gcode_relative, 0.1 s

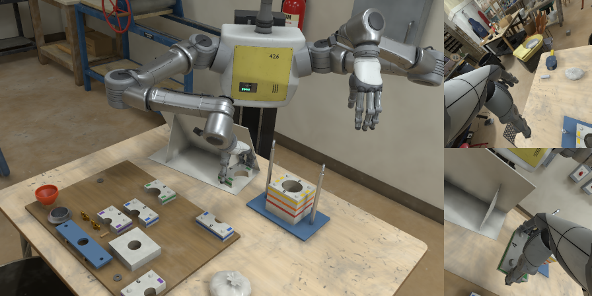R 479 -105 165, -1 0 -100, -73 69 0, 101, tips 9 -9 133, 25 109 136, 7 107 135, -11 107 132. L 621 194 463, 0 0 -100, -100 0 0, 104, tips 9 10 133, 25 -112 135, 6 -113 135, -11 -113 131. Base. Camera 1613 -204 953, -85 4 -52, 2 100 6

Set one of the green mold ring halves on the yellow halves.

T1 G91 G1 X9.6 Y25.4 Z4.5 A0.0 B0.1 C-0.1 S86.3
T1 M100 (ring) -0.4 1.0 0.2
